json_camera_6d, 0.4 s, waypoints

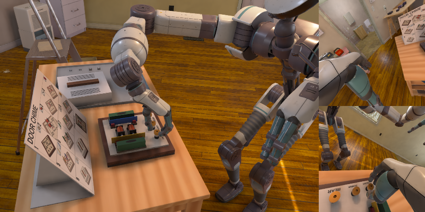R -11 86 1024, -5 82 57, 92 26 -29, 27, tips 21 34 153, 33 82 154, 9 82 154. L 304 87 663, -5 82 57, 72 -37 59, 119, tips 22 14 152, 30 -130 154, 6 -130 154. Base. Camera 732, 5 -82 -57
{"right": {"position": [-0.011, 0.086, 1.024], "rotation": [0.388, -0.505, 0.771, 0.920, 0.260, -0.292], "gripper": 0.027, "thumb": [0.021, 0.034, 0.153], "index": [0.033, 0.082, 0.154], "middle": [0.009, 0.082, 0.154]}, "left": {"position": [0.304, 0.087, 0.663], "rotation": [-0.696, -0.438, 0.570, 0.717, -0.367, 0.593], "gripper": 0.119, "thumb": [0.022, 0.014, 0.152], "index": [0.030, -0.130, 0.154], "middle": [0.006, -0.130, 0.154]}, "base": [0.000, 0.000, 0.000]}

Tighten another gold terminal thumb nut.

{"right": {"position": [-0.011, 0.096, 1.029], "rotation": [-0.092, -0.580, 0.810, 0.995, -0.013, 0.103], "gripper": 0.027, "thumb": [0.021, 0.034, 0.153], "index": [0.034, 0.082, 0.154], "middle": [0.009, 0.083, 0.155]}, "left": {"position": [0.304, 0.089, 0.663], "rotation": [-0.695, -0.439, 0.569, 0.717, -0.368, 0.592], "gripper": 0.119, "thumb": [0.022, 0.014, 0.152], "index": [0.030, -0.130, 0.154], "middle": [0.006, -0.130, 0.154]}, "base": [0.000, 0.000, 0.000]}
